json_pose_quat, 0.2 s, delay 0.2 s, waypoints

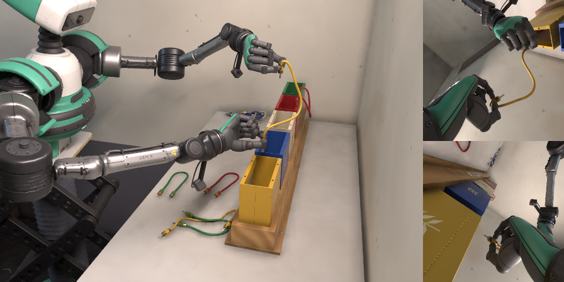R 650 -170 229, 99 9 -3, -9 100 3, 0, tips 19 35 105, 19 56 107, 6 45 62, -10 43 56, -22 42 51. L 682 -109 394, 89 -43 -11, 44 89 7, 0, tips 18 -35 107, 20 -56 108, 7 -45 63, -10 -43 56, -22 -42 51. Base. Camera 588 -1080 641, -8 90 -42, 100 8 -1
{"right": {"position": [0.650, -0.170, 0.229], "rotation": [0.694, -0.023, 0.719, 0.044], "gripper": 0.000, "thumb": [0.019, 0.035, 0.105], "index": [0.019, 0.056, 0.107], "middle": [0.006, 0.045, 0.062], "ring": [-0.010, 0.043, 0.056], "little": [-0.022, 0.042, 0.051]}, "left": {"position": [0.682, -0.109, 0.394], "rotation": [0.656, 0.191, 0.719, -0.128], "gripper": 0.000, "thumb": [0.018, -0.035, 0.107], "index": [0.020, -0.056, 0.108], "middle": [0.007, -0.045, 0.063], "ring": [-0.010, -0.043, 0.056], "little": [-0.022, -0.042, 0.051]}, "base": [0.000, 0.000, 0.000]}

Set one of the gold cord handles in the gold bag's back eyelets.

{"right": {"position": [0.661, -0.217, 0.229], "rotation": [0.695, 0.009, 0.719, 0.013], "thumb": [0.021, 0.047, 0.100], "index": [0.022, 0.044, 0.100], "ring": [-0.010, 0.044, 0.055]}, "left": {"position": [0.696, -0.151, 0.378], "rotation": [0.663, 0.163, 0.722, -0.113], "thumb": [0.020, -0.047, 0.102], "index": [0.022, -0.042, 0.098], "middle": [0.007, -0.044, 0.063], "ring": [-0.011, -0.042, 0.057]}}
